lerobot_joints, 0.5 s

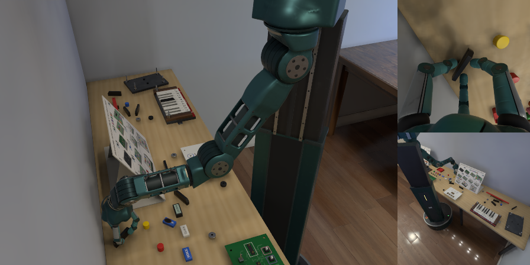R joints 46 29 58 -32 -62 -124, 394 -395 29, 0 0 -100, 5 100 0, 31, tips 0 -24 153, 20 12 152, -21 12 153. Torso joints 756. Base. Camera 917 199 954, -71 -40 -58, -47 88 -3
{"j1.pos": 45.7, "j2.pos": 28.9, "j3.pos": 58.2, "j4.pos": -32.4, "j5.pos": -62.1, "j6.pos": -123.6, "grip.pos": 21, "thumb_x.pos": 0.0, "thumb_y.pos": -23.9, "thumb_z.pos": 152.7, "index_x.pos": 20.4, "index_y.pos": 11.8, "index_z.pos": 152.5, "middle_x.pos": -20.5, "middle_y.pos": 11.9, "middle_z.pos": 152.7, "t1.pos": 756.0, "forward.pos": 0.0, "left.pos": 0.0, "turn_left.pos": 0.0}

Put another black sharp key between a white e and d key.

{"j1.pos": 45.7, "j2.pos": 28.8, "j3.pos": 58.4, "j4.pos": -32.4, "j5.pos": -62.1, "j6.pos": -123.6, "grip.pos": 12, "thumb_x.pos": 0.0, "thumb_y.pos": -15.3, "thumb_z.pos": 152.7, "index_x.pos": 15.1, "index_y.pos": 8.0, "index_z.pos": 152.5, "middle_x.pos": -13.5, "middle_y.pos": 7.7, "middle_z.pos": 152.8, "t1.pos": 756.0, "forward.pos": 0.0, "left.pos": 0.0, "turn_left.pos": 0.0}
